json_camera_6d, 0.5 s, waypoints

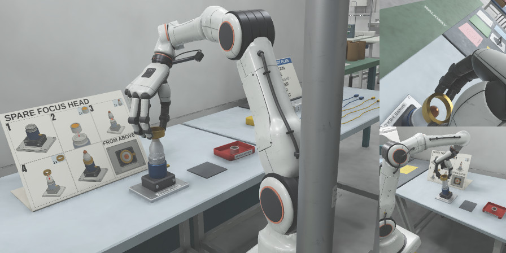R -105 7 1162, 5 95 29, -60 26 -75, 50, tips 21 31 176, 34 102 178, 9 101 177, -15 61 79, -31 59 72. Base. Camera 543, -5 -95 -30
{"arm": {"position": [-0.105, 0.007, 1.162], "rotation": [0.798, 0.135, -0.587, -0.600, 0.265, -0.755], "gripper": 0.050, "thumb": [0.021, 0.031, 0.176], "index": [0.034, 0.102, 0.178], "middle": [0.009, 0.101, 0.177], "ring": [-0.015, 0.061, 0.079], "little": [-0.031, 0.059, 0.072]}, "base": [0.000, 0.000, 0.000]}

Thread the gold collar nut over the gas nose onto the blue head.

{"arm": {"position": [-0.102, 0.059, 1.177], "rotation": [0.798, 0.137, -0.586, -0.600, 0.265, -0.755], "gripper": 0.036, "thumb": [0.023, 0.058, 0.169], "index": [0.032, 0.085, 0.174], "middle": [0.008, 0.088, 0.173], "ring": [-0.015, 0.062, 0.079], "little": [-0.031, 0.059, 0.072]}, "base": [0.000, 0.000, 0.000]}
